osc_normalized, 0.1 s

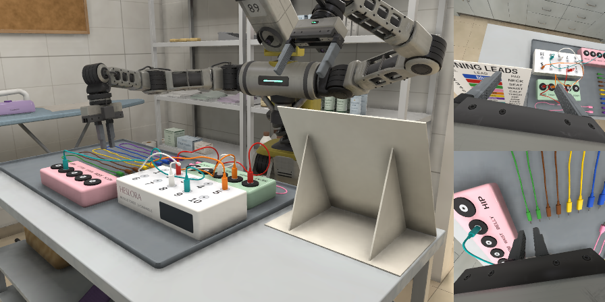R 583 -301 112, 2 14 -99, -99 16 0, 17. L 503 284 339, 60 -16 -79, -26 -97 0, 110. Base. Camera 1294 659 388, -78 -57 -26, -58 81 -2

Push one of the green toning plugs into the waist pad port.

[-0.004, -0.006, -0.090, 0.110, -0.019, -0.001, 0.69, 0.000, 0.000, 0.000, 0.000, 0.000, 0.000, -1.00, 0.000, 0.000, 0.000]
